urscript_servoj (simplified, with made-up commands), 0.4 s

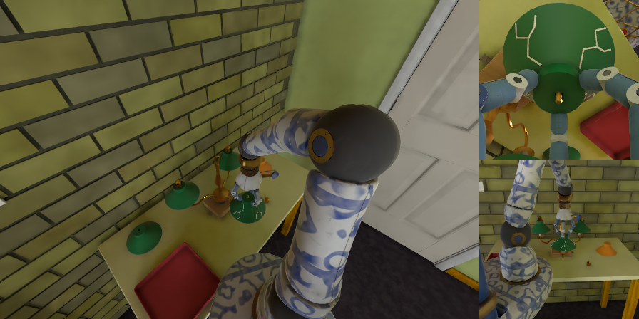R joints 40 14 42 125 -13 46 -131, 410 -12 214, 0 0 -100, -78 62 0, 43, tips 0 -30 146, 25 15 146, -25 14 146. Torso joints 525. Base. Camera 19 129 813, 69 -19 -70, -27 -96 0
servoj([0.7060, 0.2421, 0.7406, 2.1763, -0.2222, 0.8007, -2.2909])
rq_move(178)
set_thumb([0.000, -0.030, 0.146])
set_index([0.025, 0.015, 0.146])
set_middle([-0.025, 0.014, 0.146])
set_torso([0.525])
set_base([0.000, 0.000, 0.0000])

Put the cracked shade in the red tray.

servoj([0.7412, 0.1758, 0.7625, 2.1395, -0.1525, 0.8830, -2.3561])
rq_move(204)
set_thumb([0.000, -0.016, 0.141])
set_index([0.008, 0.004, 0.138])
set_middle([-0.007, 0.004, 0.138])
